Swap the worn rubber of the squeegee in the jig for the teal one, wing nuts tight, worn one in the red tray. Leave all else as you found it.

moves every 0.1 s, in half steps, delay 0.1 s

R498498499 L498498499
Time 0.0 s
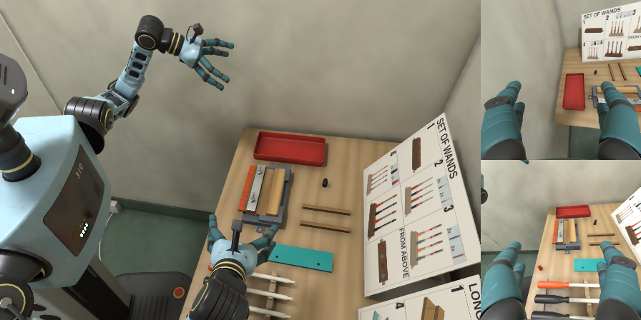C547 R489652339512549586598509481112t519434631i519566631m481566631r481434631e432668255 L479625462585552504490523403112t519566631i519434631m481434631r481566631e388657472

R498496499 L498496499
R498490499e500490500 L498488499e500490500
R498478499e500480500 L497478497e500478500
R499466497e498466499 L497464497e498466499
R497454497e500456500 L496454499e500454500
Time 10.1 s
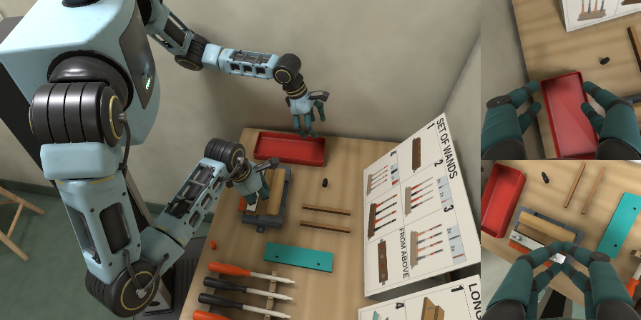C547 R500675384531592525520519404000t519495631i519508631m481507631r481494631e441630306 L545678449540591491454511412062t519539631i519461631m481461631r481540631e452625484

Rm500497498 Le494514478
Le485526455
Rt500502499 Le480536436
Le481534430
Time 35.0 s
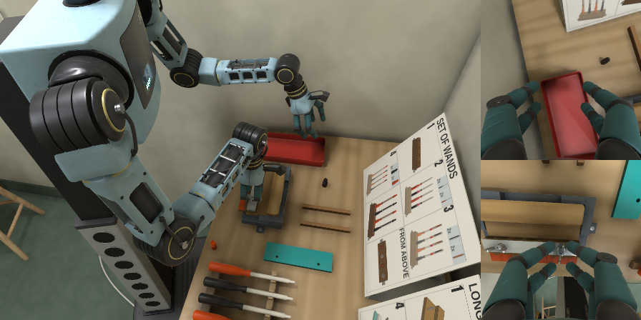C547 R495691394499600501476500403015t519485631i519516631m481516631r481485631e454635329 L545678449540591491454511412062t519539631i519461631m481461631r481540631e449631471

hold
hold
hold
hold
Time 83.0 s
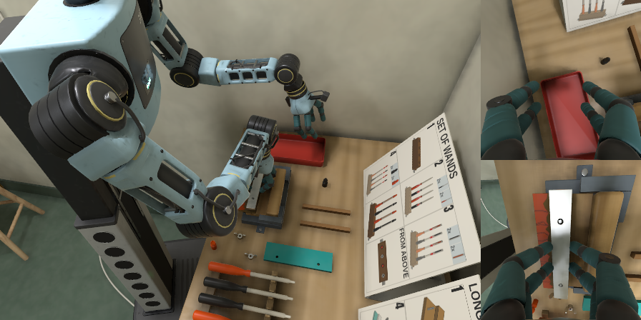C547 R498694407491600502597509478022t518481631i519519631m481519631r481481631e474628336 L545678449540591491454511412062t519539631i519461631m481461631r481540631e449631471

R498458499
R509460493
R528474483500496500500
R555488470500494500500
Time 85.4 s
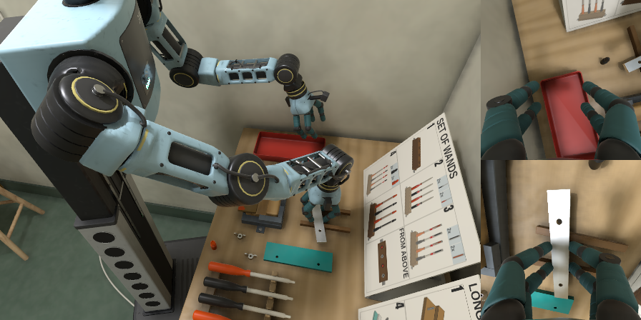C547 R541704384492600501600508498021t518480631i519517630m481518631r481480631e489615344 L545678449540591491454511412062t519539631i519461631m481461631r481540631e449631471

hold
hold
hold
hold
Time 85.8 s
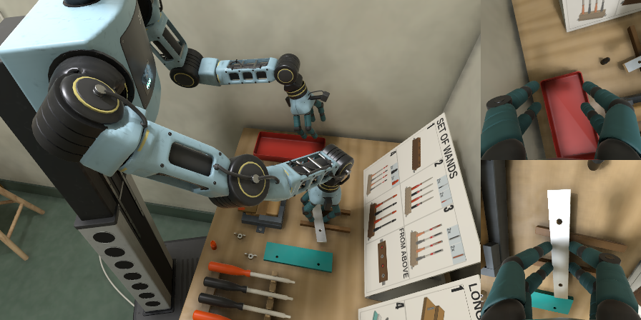C547 R541704384492600501600508498021t518480631i519518630m481518631r481480631e489615344 L545678449540591491454511412062t519539631i519461631m481461631r481540631e448631471

R498498499
hold
R498498499
hold
Rt500506498i500492498m500491497r500508498
Rt500502499i500497499m500497499r500503499
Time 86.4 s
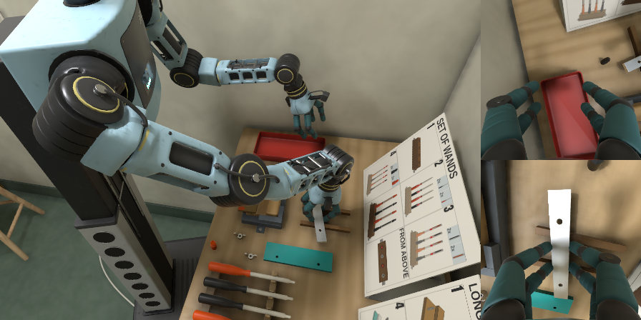C547 R541703384492600501600508498022t518480631i519518631m481518631r481480632e489615344 L545678449540591491454511412062t519539631i519461631m481461631r481540631e448631471

Rt500499500i500501500m500501500r500499500
Rt500497500i500503500m500503500r500497500
Rt500495500i500505500m500505500r500495500
Rt500492500i500510500m500509500r500492499
Rt500494500i500511500m500507500r500494499
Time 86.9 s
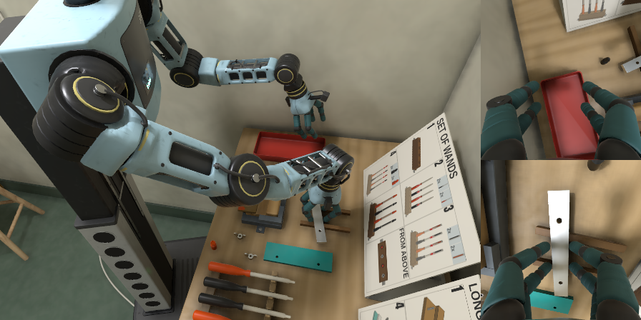C547 R541703384492600501600508498031t518475631i519522630m481523631r481475632e489615344 L545678449540591491454511412062t519539631i519461631m481461631r481540631e448631471

Rt500497500i500511501
R496496499i500508501r500499500
R494474498499500502500i500507501
R494450498497502501500t500494500i500512500m500507500r500494500
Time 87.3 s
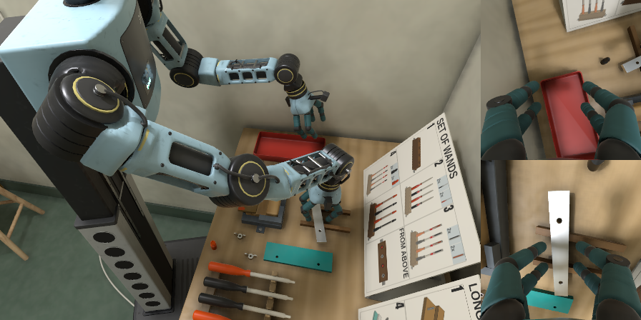C547 R541703384492600500600508497044t518472631i519532631m481528631r481472631e489615343 L545678449540591491454511412062t519539631i519461631m481461631r481540631e448631471

R494432498498520495500t500488500i500511500m500512500r500488500
R490428492498540488500i500507500 L493498497500502500500
R479426472498566482500i500502500 L476502484504514500500
R468428451500584478500 L452504468510528497500
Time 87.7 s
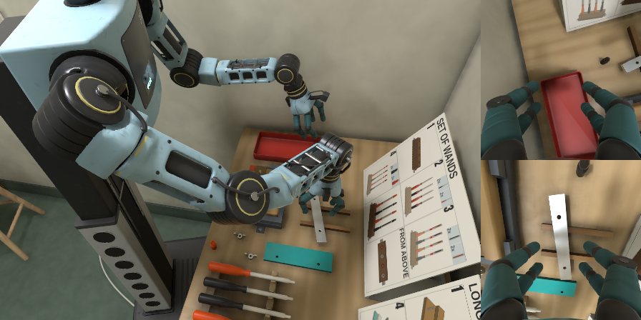C547 R541693383496600500599504484064t518461631i519541631m481538631r481462631e488616336 L545678449540591490454511412062t519539631i519461631m481461631r481540631e448631471

R453444423503596475500 L425510451514544497500
R444464407508602473500m500501500 L403512436517558496500
R440478396512602475500e407518381 L393514427519566495500
R439486394515602474500e400506389 L388514423519570495500
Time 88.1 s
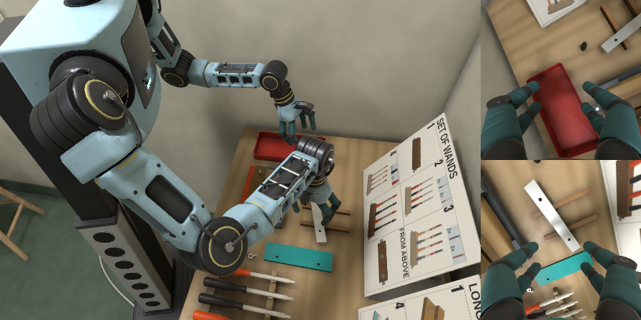C547 R532684369513599501571492430065t518460631i519540631m481540631r481460631e474622312 L530679440539591488430520432062t519539631i519461631m481461631r481540631e438632476

R439488394519600475500e395496396 L388516423519570495500
R439490394523600475500e388486402 L388516425519570495500
R439488394527600474500e384472407 L386516424520570493500
R439488398529596475500 L386516424518570492500
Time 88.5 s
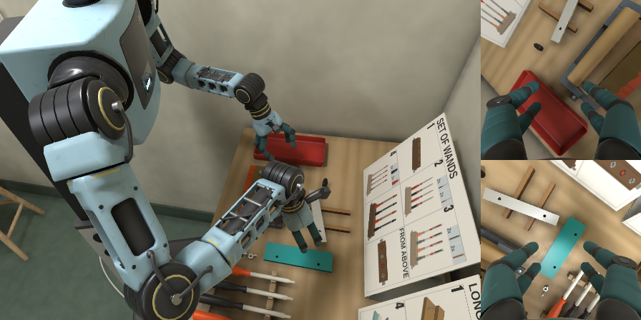C547 R524682354526596502526494404065t518460631i519540631m481540631r481460631e461622298 L514682429537592484412529463062t519539631i519461631m481461631r481540631e431632479

R450490415526578478500 L386516424516570491500
R462492438519556484500e423472461 L391516429516568491500
R480496464513532490500e451486483 L412514441514556493500
L436510460509540493500
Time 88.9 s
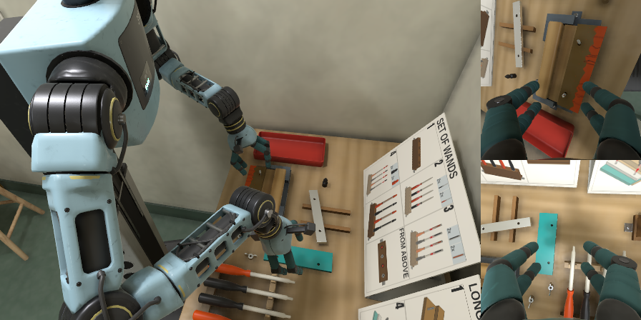C547 R516680339539592502482509402065t518460631i519540631m481540631r481460631e441615286 L494685415535591479407537507062t519539631i519461631m481461631r481540631e424630484

R497500497501506498500 L464506477505524498500
L481504488
L491502494500504500500
L496500499
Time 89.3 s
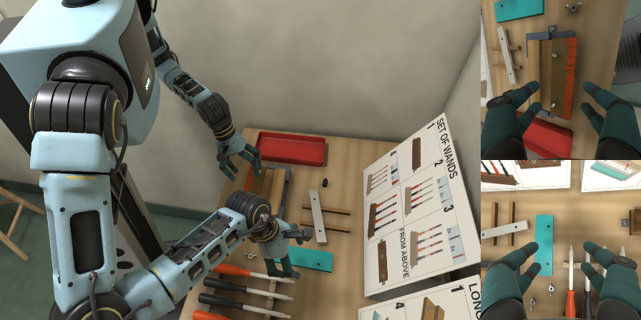C547 R516680339540592501480510403065t518460631i519540631m481540631r481460631e440615286 L489685412533592478409538518062t519539631i519461631m481461631r481540631e424630484

hold
hold
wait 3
L503508497505500509500
L512518492512500518500
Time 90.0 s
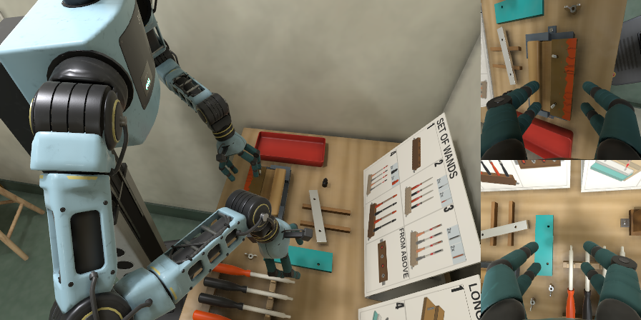C547 R516680339540592501480510403065t518460631i519540631m481540631r481460631e440615286 L489685412534591477409538517062t519539631i519461631m481461631r481540631e424630483

L521530485521500528500
L526540482527500534500
L525544480528500537500
L521546485526500536500
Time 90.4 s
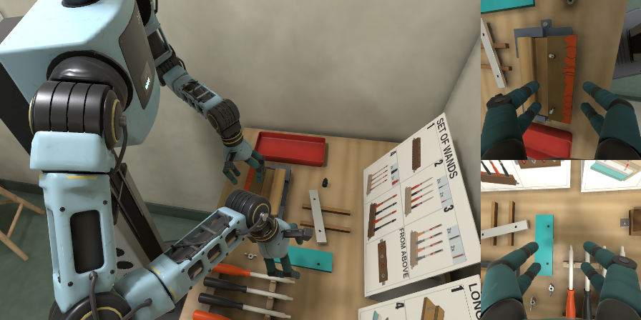C547 R516680339540592501480510403065t518460631i519540631m481540631r481460631e440615286 L492691409519598489404521521062t519539631i519461631m481461631r481540631e435634472

L513538490518500524500
L504530495
L498522499
L497516501
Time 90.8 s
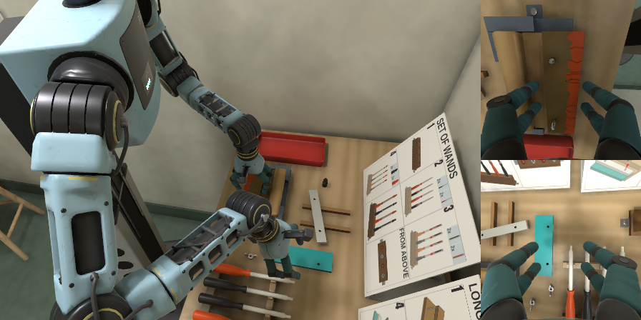C547 R516680339540592501480510403065t518460631i519540631m481540631r481460631e440615286 L495698408505600499403505522062t519539631i519461631m481461631r481540631e441635465

R497498501 L499510502
hold
hold
Li500499500
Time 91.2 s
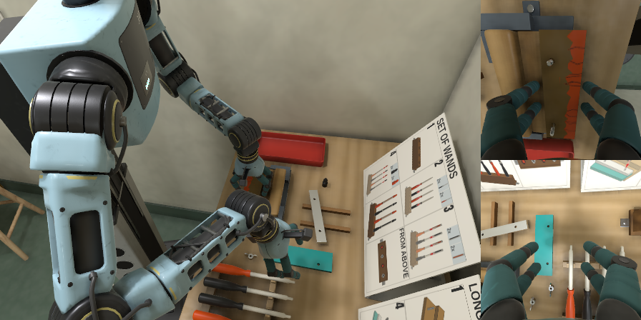C547 R516680339540592501480510403065t518460631i519540631m481540631r481460631e440615286 L495699408505600499403505522062t519539631i519461631m481461631r481540631e441635464

Lm500499500
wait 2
Li500498500
Lt500494500i500505500m500505500r500494500
Lt500489500i500510500m500511500r500488500
Lt500499500i500502500m500502500r500499500
Lt500498499i500507499m500507499r500495499
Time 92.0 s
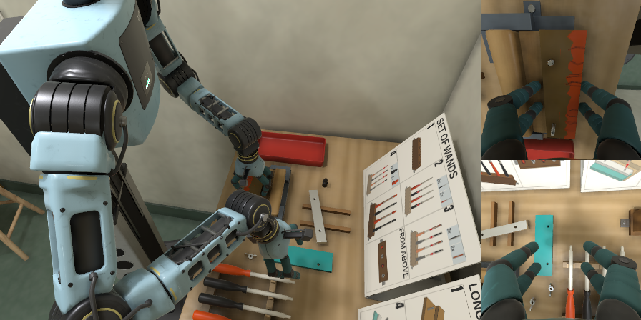C547 R516680339540592501480510403065t518460631i519540631m481540631r481460631e440615286 L495699408506600499403506522053t519534631i519465631m481465631r481535632e441635465

Lt500494498i500510498m500510498r500491498
Lt500491499i500514498m500514498r500488498
Lt500491499r500488498
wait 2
L497490501
L497482503
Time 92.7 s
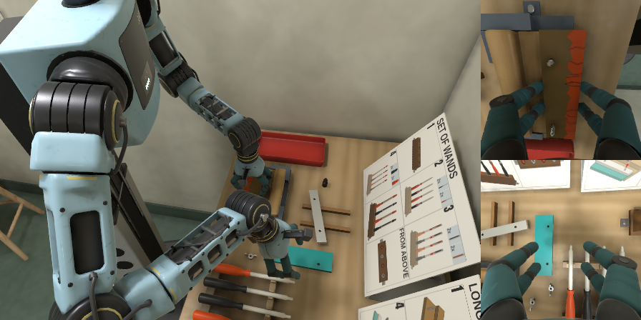C547 R516680339540592501480510403065t518460631i519540631m481540631r481460631e440615286 L495699408506600499403506522049t519533631i519468631m481467631r481533631e441635465

L497480501
hold
L497494501
hold
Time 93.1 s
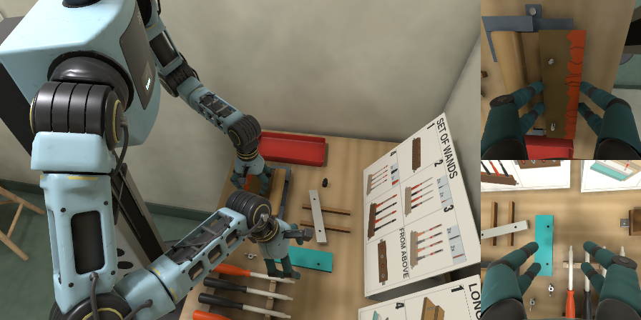C547 R516680339540592501480510403065t518460631i519540631m481540631r481460631e440615286 L494697408505600499403505522049t519533631i519468631m481467631r481533631e441635465

L499498502
hold
hold
L497488501
L497474501
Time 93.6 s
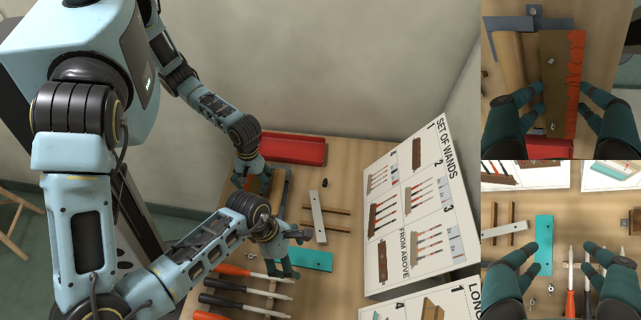C547 R516680339540592501480510403065t518460631i519540631m481540631r481460631e440615286 L495697408505600499403505522049t519533631i519468631m481467631r481533631e441635465

L497462501
L500456504500498500500e510496508
L510458517499480502500
L523464535499460502500
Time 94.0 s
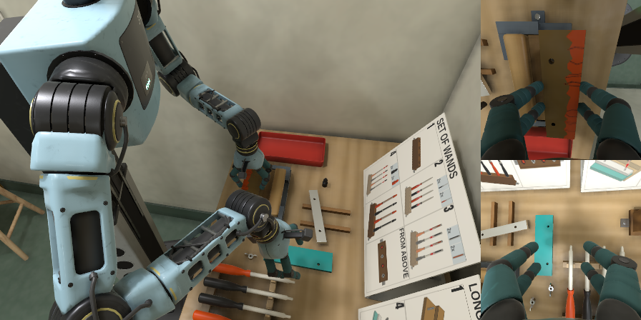C547 R516680339540592501480510403065t518460631i519540631m481540631r481460631e440615286 L495690409505600499402505520049t519533631i519468631m481467631r481533631e441634466

L541478559499434502500
L554488580499418502500
L564496594499406502500
L568498600501402503500
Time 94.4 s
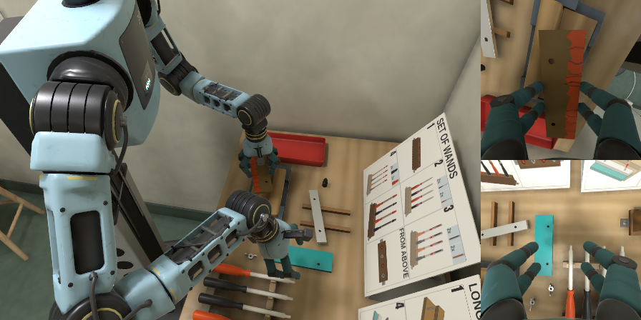C547 R516680339540592501480510403065t518460631i519540631m481540631r481460631e440615286 L502687418504600500401504484049t519533631i519468631m481467631r481533631e441634467

L568498600502400501500
L568498600502400501500
L568500600503400499500
L567500602503400499500
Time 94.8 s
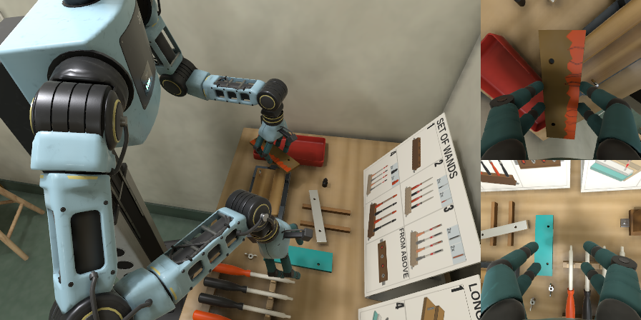C547 R516680339540592501480510403065t518460631i519540631m481540631r481460631e440615286 L515687437502600502431502427049t519533631i519468631m481467631r481533631e443634464

L568506600503406499500
L564512594503418497500
L545524570503444497500
L528530543
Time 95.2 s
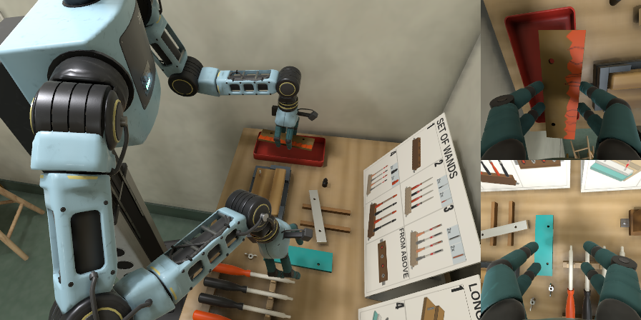C547 R516680339540592501480510403065t518460631i519540631m481540631r481460631e440615286 L526689452500600503474503404049t519533631i519467631m481467631r481533631e450632463

L510524517
L502514505
hold
L497500501500500500500
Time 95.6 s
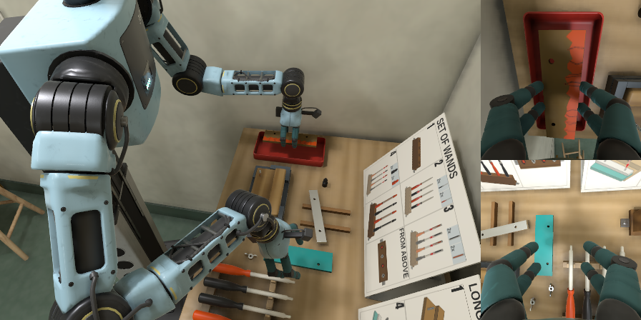C547 R516680339540592501480510403065t518460631i519540631m481540631r481460631e440615286 L528692454501600504478504403049t519533631i519467631m481467631r481533631e451632462

hold
hold
L500526500e507498505
L501550498498500499500
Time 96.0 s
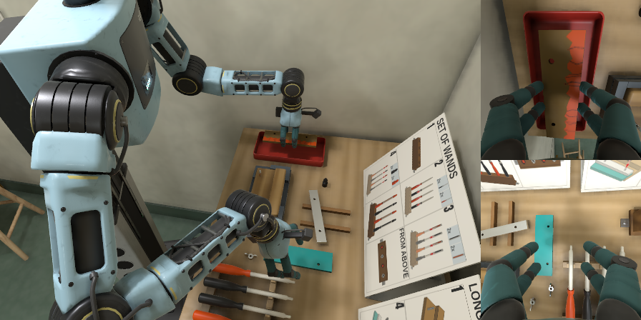C547 R516680339540592501480510403065t518460631i519540631m481540631r481460631e440615286 L528693454501600504478504403049t519533631i519467631m481467631r481533631e452632462

L500564500
L500558500496500500500
L498544499
L497530501t500494499i500509499m500509499r500492499
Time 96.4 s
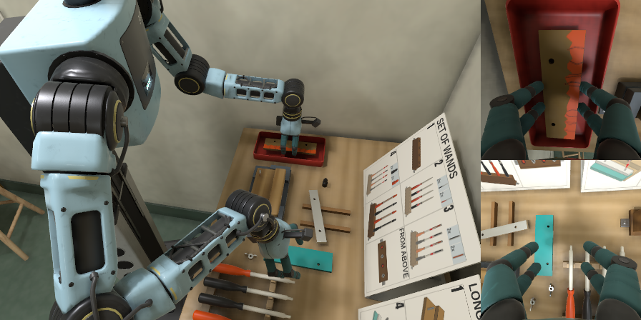C547 R516680339540592501480510403065t518460631i519540631m481540631r481460631e440615286 L528704454500600502478502402049t519533631i519467631m481467631r481533631e454631462

Lt500498500i500503500m500503500r500497500
L497506501t500501500i500499500m500499500r500501500
Lt500503500i500497500m500497500r500503500
Lt500505500i500495500m500495500r500505500
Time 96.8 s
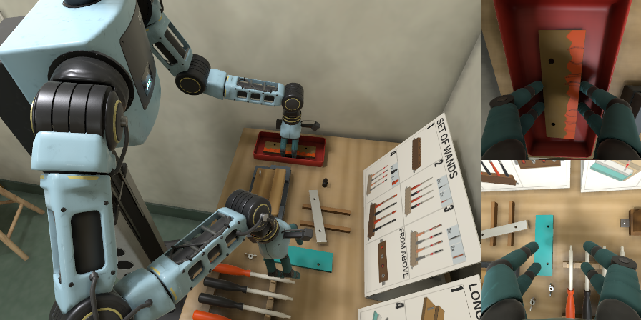C547 R516680339540592501480510403065t518460631i519540631m481540631r481460631e440615286 L528706454500600502478502402053t519535631i519466631m481466631r481535631e454631461

Lt500508500i500492500m500492500r500508500
Lt500506500i500494500m500494500r500506500
Lt500503500
Li500499500m500499500
